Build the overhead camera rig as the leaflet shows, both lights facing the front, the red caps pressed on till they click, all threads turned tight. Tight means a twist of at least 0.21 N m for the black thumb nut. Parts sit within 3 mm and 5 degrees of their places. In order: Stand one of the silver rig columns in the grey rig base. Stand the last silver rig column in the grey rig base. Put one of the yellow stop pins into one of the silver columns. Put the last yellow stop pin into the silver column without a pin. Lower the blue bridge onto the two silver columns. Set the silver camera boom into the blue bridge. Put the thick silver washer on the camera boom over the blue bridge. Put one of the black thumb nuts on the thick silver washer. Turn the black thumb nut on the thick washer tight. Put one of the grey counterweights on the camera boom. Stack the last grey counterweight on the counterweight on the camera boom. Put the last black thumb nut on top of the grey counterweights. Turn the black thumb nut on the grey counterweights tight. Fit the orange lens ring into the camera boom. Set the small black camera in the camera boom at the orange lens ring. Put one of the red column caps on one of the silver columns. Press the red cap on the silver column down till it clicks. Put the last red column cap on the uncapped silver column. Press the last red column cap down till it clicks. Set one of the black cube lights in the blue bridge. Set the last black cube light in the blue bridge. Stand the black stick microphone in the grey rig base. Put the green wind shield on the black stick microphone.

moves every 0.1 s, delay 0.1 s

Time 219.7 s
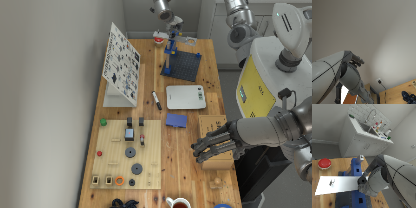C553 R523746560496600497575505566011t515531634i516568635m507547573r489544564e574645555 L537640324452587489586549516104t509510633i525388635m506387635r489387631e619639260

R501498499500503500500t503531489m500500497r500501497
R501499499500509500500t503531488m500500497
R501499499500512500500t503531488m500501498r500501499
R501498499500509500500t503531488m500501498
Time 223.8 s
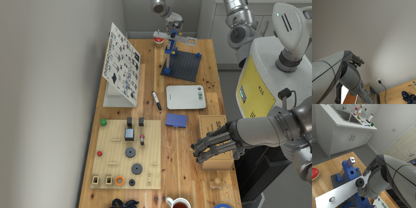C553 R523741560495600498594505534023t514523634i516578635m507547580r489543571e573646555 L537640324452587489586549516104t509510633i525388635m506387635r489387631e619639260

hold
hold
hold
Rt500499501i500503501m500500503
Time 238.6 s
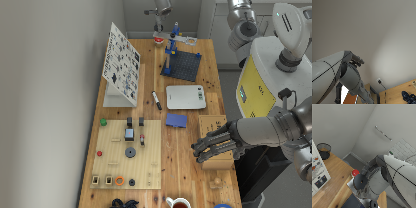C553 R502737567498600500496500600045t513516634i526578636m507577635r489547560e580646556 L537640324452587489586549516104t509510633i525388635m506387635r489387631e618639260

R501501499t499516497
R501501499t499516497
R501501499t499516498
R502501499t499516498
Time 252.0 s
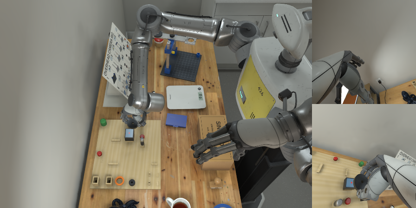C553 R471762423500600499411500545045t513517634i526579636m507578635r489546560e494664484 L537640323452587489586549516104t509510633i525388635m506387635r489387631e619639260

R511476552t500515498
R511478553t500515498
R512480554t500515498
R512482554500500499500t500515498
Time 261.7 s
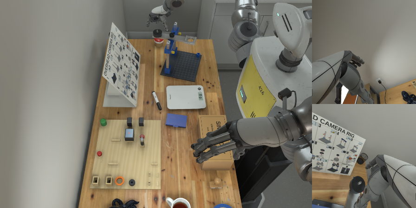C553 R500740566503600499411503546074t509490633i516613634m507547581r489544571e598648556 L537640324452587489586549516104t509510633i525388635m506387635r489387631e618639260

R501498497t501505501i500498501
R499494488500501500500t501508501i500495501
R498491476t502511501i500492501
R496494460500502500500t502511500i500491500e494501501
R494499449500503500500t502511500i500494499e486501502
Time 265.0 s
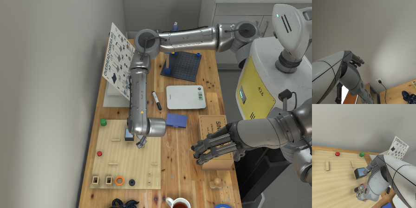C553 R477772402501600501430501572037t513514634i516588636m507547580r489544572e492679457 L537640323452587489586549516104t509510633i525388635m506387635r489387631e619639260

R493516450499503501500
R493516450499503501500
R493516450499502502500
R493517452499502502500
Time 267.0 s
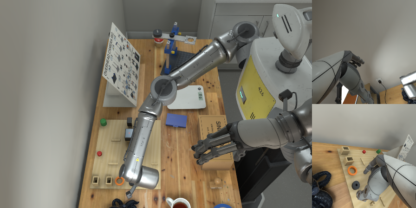C553 R471787362500600500436500577037t513514634i516588636m507547580r489544572e508697416 L537641323452587489586549516104t509510633i525388635m506387635r489387631e619639260

R502514502e508520499
R502516501i500495500e510519498
R502516501499500501500t500502500i500495500e509517497
R502513501t500502500i500494500
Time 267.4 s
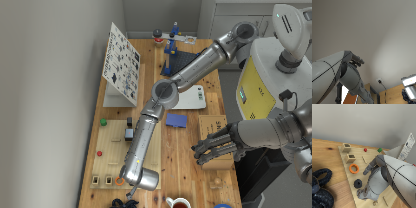C553 R471793362501600500436500577031t513517634i516583636m507547580r489544572e510704416 L537641323452587489586549516104t509510633i525388635m506387635r489387631e619639260

R501511502t501503500i500494500
R501508501t501503500i500494500
R501505501t501504501i500494500
Ri500494500
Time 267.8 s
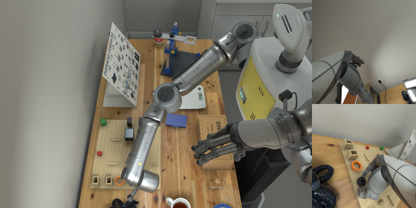C553 R471798361500600500436500577025t514520634i517576636m507547580r489544572e513708415 L537641323452587489586549516104t509510633i525388635m506387635r489387631e619639260

Rt501504500i500494500
Rt501506500i500494500
Rt501506500i500494500
Rt501505500i500493500
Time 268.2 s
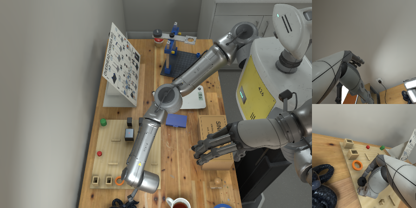C553 R471799361500600500436500577017t514525634i517569636m507547580r489544572e513708415 L537641323452587489586549516104t509510633i525388635m506387635r489387631e619639260

Rt501505499i501493498r500500499
Rt501517495i503482493m500500497r500500497
Rt503528491i505473488
Rt503533488i505471486m500500496r500500497
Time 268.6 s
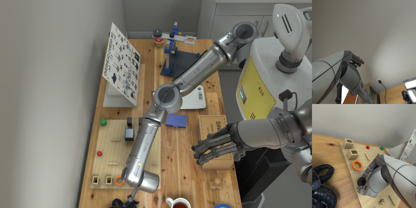C553 R471799361500600500436500577014t515526634i517565636m507547580r489544571e513708415 L537641323452587489586549516104t509510633i525388635m506387635r489387631e619639260

Rt503533488i505471486m500500497r500500497
Rt503532488m500500497r500500497
Rt504532489i504470486m500500497r500500497
R502499502t503531489m500500497r500501497
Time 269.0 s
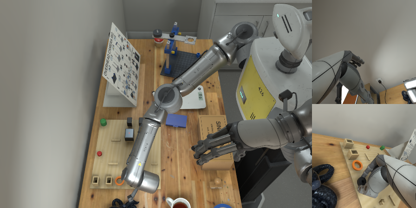C553 R471799361500600500436500577012t515528634i518565635m507547575r489544567e513708415 L537641323452587489586549516104t509510633i525388635m506387635r489387631e619639260

Rt504532489m500500497r500501497
Rt504532489m500500497r500501497
Rt504532489m500500497r500501497
Rt504532489m500500497
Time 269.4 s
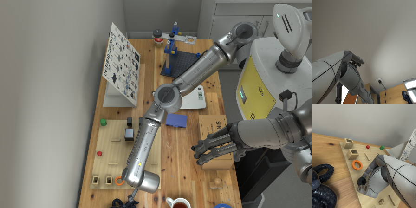C553 R472799362500600500436500577012t515528634i517565635m507547572r489545563e513708415 L537641323452587489586549516104t509510633i525388635m506387635r489387631e619639260

R501497502t504532489m500501497r500501498
R501488502t504532489
R501477504t504532489
R503469517t504532489
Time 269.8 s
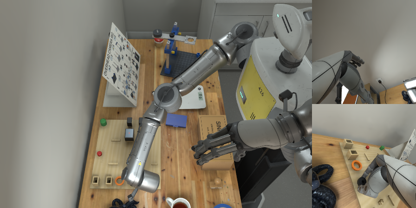C553 R472797362500600500436500577013t515528634i517565635m507548568r489546560e512707416 L537641323452587489586549516104t509510633i525388635m506387635r489387631e619639260

R505467534t504532489
R507470546500500499500t504532489
R508475552t504532489e477485552
R508478554t503532489
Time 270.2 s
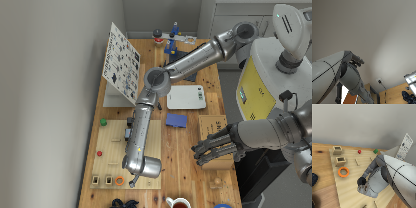C553 R473784373499600499436500577013t515528634i517565635m507548568r489546560e501698432 L537641323452587489586549516104t509510633i525388635m506387635r489387631e619639260

R508480554t503532489
R508481554501500498500t503532489
R508481554t503532489
R508482555t503532489
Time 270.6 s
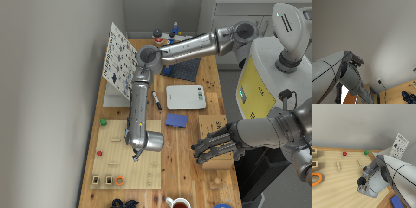C553 R476776396500600499435501576013t515528634i517565635m507548568r489546560e494691455 L537640323452587489586549516104t509510633i525388635m506387635r489387631e618640259

R508483555t503532489
R508483555t503532489
R508483555t503532489e506486551
R508484555t503532489e509484552
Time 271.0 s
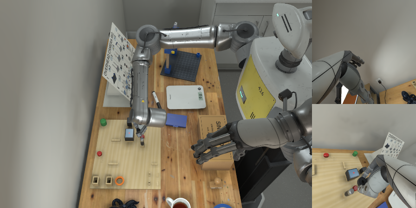C553 R479769418500600499435501576013t515528634i517565635m507548568r489546560e493683477 L537640323452587489586549516104t509510633i525388635m506387635r489387631e618640259

R509484556t503532489e513482551
R509484555t503532489
R508485555t503532489
R508486555501500498500t503532489
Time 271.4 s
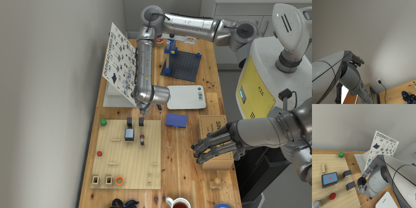C553 R482762441500600499435501576013t515528634i517565635m507548568r489546560e498676500 L537640323452587489586549516104t509510633i525388635m506387635r489387631e618640260

R508485555t503532489
R508485555t503532489
R509485555t503532489
R509486555t503532489
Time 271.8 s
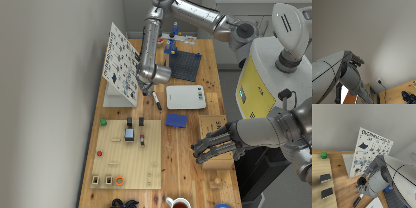C553 R485756464502600499435502576013t515528634i517565635m507548568r489546560e510666521 L537640323452587489586549516104t509510633i525388635m506387635r489387631e618640260

R508486555500501499500t503532489
R508486554t503532489
R509486554t503532489
R509486554t503532489
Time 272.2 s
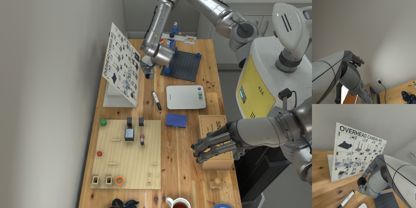C553 R488750488503600499436502577013t515528634i517565635m507548568r489546560e530658540 L537640324452587489586549516104t509510633i525388635m506387635r489387631e618640260

R509486554t503532489
R508486554t503532489
R508487554500500500500t503532489
R509487554t503532489
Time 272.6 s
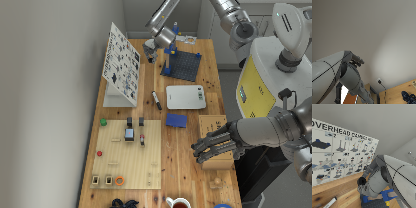C553 R492745511503600499436502577013t515528634i517565635m507548568r489546560e554650551 L537640324452587489586549516104t509510633i525388635m506387635r489387631e618640260

R508487554t503532489
R508487554t503532489
R509488554500500500500t503532489
R509488554t503532489e535494501
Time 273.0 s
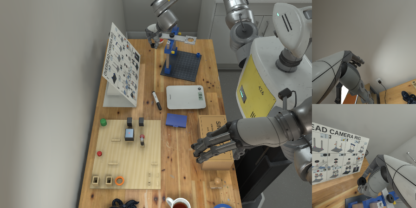C553 R495740534503600499436503576013t515528634i517565635m507548568r489546560e574645555 L537640324452587489586549516104t509510633i525388635m506387635r489387631e618640260

R509489554t503532489e530496500
R509491553t503532489e525496499
R508494550t503532489e518497499
R506501535t503532489
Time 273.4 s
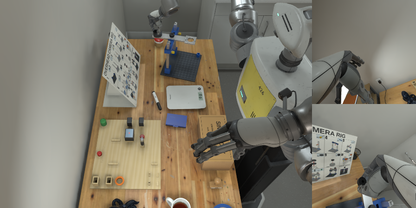C553 R498735557504600499435503576013t515528634i517565635m507548568r489546560e588642555 L537640324452587489586549516104t509510633i525388635m506387635r489387631e618639260

R504507518t503532489
R503507505t503532489
Rt503532489
Rt503532489
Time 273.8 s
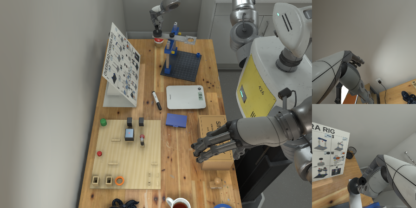C553 R499738568504600499435503576013t515528634i517565635m507548568r489546560e589642555 L537640324452587489586549516104t509510633i525388635m506387635r489387631e618640260

Rt503532489
Rt503532489
Rt503532489
Rt503532489
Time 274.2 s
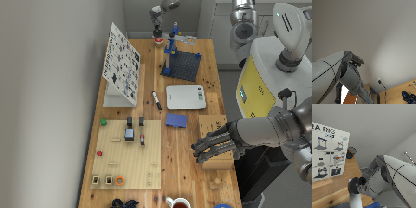C553 R500737568503600499436503576013t515528634i517565635m507548568r489546560e590642555 L537640324452587489586549516104t509510633i525388635m506387635r489387631e618639260

R500499497t503532489
Rt503532489
Rt503532489
Rt503532489
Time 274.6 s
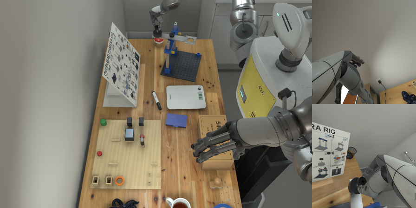C553 R499738567503600499436503576013t515528634i517565635m507548568r489546560e589642555 L537640324452587489586549516104t509510633i525388635m506387635r489387631e618639260

Rt502532489
R502500499t502532489
R502502499t502532489
R502504500t502532489
R502504500t502532489
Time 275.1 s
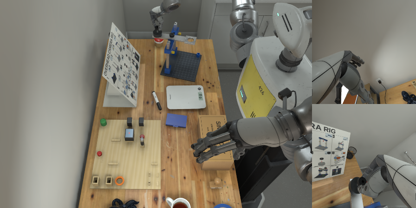C553 R499738567503600499436503576013t515528634i517565635m507548568r489546560e589642555 L537640324452587489586549516104t509510633i525388635m506387635r489387631e618639260

R502505500t502532489
R502505499t502532489
R502504499t502533488
R501504499t502532488
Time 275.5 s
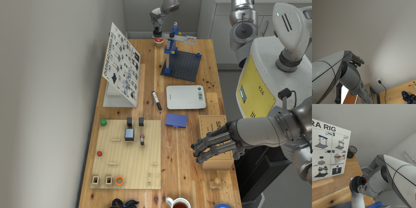C553 R500741567504600499436503576013t515528634i517565635m507548568r489546560e588643555 L537640324452587489586549516104t509510633i525388635m506387635r489387631e618639260

R501504499t502532488
Rt502532489
Rt502532489
R502499499t502532489
Rt502532489
Rt502532489
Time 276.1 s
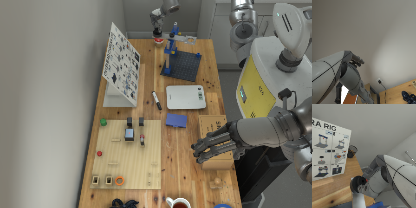C553 R499742567503600499436503576013t515528634i517565635m507548568r489546560e587643555 L537640324452587489586549516104t509510633i525388635m506387635r489387631e618639260

Rt502532489
Rt502532489
Rt502532489
R502500499500511499500t502532489
R502500500501531499500t502532489
R502500500502546499500t502532489
R502500499503551499500t502532489
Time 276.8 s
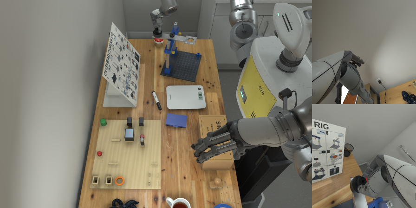C553 R500742567504600498452503588013t515528634i517565635m507548568r489546560e583643555 L537640324452587489586549516104t509510633i525388635m506387635r489387631e618639260

R502500499503552499500t502532489
R502500499502552499500t502532489
R502499499502552498500t502532489
R502499499502552498500t502532489
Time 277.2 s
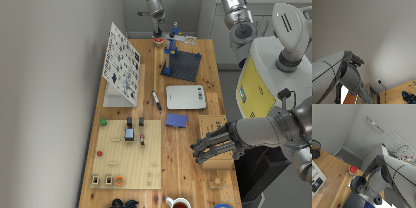C553 R500742567503600498525501597013t515528634i517565635m507548568r489546560e567648555 L536640324452587489586549516104t509510633i525388635m506387635r489387631e618639260

R502500499502551498500t502533488e464514492
R502499498502551499500t502533488i506471487
R501499498503552499500t502532489
R501499499502552499500t502532489
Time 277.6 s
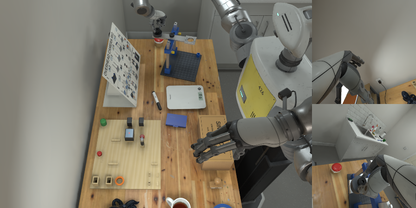C553 R501742567503600499584498554013t515528634i517565635m507548568r489546560e553654552 L537640324452587489586549516104t509510633i525388635m506387635r489387631e618640259

R501499499501540499500t502532489
R501499500501520500500t502532488
Rt502532488
Rt502532488
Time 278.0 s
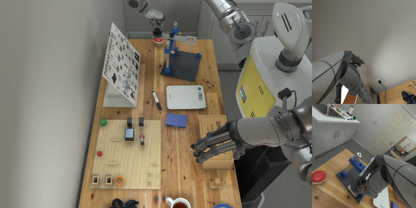C553 R501742566504600499600496501013t515528634i517565635m507548568r489546560e548659551 L537640324452587489586549516104t509510633i525388635m506387635r489387631e618640259

Rt502532489
Rt501517496i503484495
Rt500499500i500499500
Ri500501500
hold
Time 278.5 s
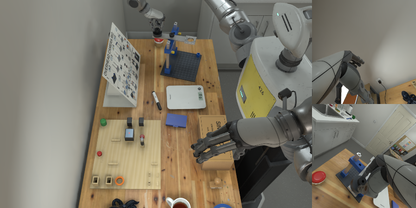C553 R501742566504600499600496501014t515527634i517566636m507548568r489546560e548659551 L537640324452587489586549516104t509510633i525388635m506387635r489387631e618640259

Rt500500499
Rt500499500i500500499
Rt499495500i499504500m500500501r500500501
Ri499509499m500500502r500498505
Rt500498500i500509499m500499508r500499506
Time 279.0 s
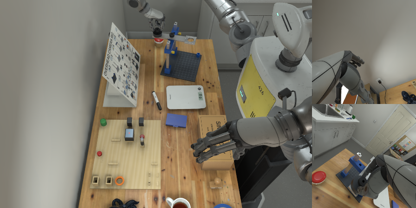C553 R501742567504600499600496501020t514524634i516570636m507548568r489546561e548659551 L537640324452587489586549516104t509510633i525388635m506387635r489387631e618640260

Rt500501500i500504500m500499505r500499506
R502499499499489500500t500503500m500499508r500499506
R502499499498470500500m500500502r500499505
R501498499498456501500t500502500m500500502
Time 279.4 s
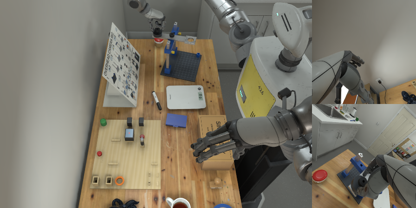C553 R501742567504600498599496513022t514524634i516577636m507547576r489544569e548658551 L537640324452587489586549516104t509510633i525388635m506387635r489387631e618640260

R501497499499451501500m500500502
R501497500499451501500
R501498500499451501500
R501499500498450501500m500500502
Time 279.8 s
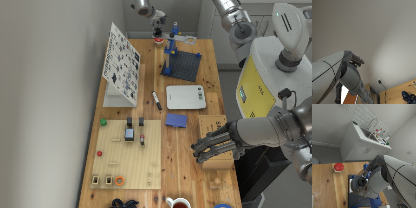C553 R501742567504600499567498575020t514525634i516577636m507547578r489544571e556653553 L537640324452587489586549516104t509510633i525388635m506387635r489387631e618640260

R501499499498450501500
R501499499498451501500
R501498499498451501500
R501498499498451501500e541489502
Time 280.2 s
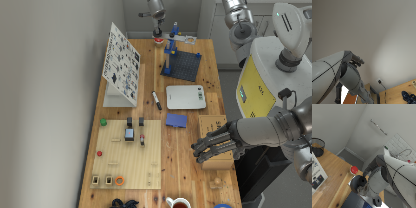C553 R500742567505600499500501600020t514525634i516576636m507546580r489544571e570647555 L537640324452587489586549516104t509510633i525388635m506387635r489387631e618640260

R501498498498451502500
R501498498497452502500
R502499499497453502500
R501499500498461502500e522496499
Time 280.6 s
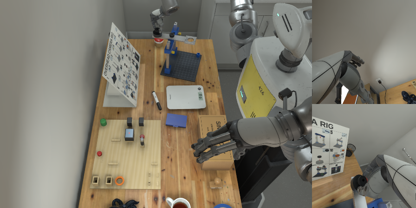C553 R500742566506600499433504575020t514525634i516576636m507546580r489544571e585643555 L537640324452587489586549516104t509510633i525388635m506387635r489387631e619639260

R501497501499479502500
hold
hold
R501499500
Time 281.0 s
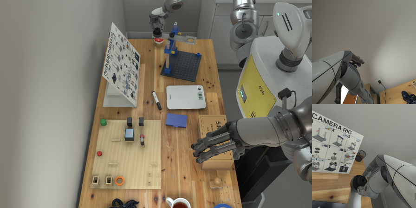C553 R500742566505600500416504554020t514525634i516576636m507546580r489544571e591642555 L537640324452587489586549516104t509510633i525388635m506387635r489387631e618640259

Rt500502500i500496500
Rt500504500i500494500
Ri500494500
Rt500504500i500494500
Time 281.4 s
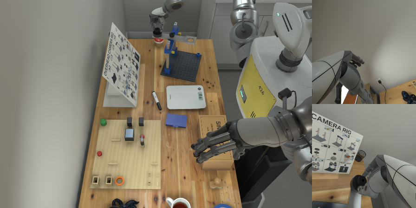C553 R500742567504600499416504554016t515528634i516572636m507546580r489544571e591642555 L537640324452587489586549516104t509510633i525388635m506387635r489387631e618640259

Rt500504500
Rt500508498i501490497m500501499
Rt502520494i504479492m500500497r500500497
Rt503530489i506470487m500500496
R502499498500507500500t503530489r500500497
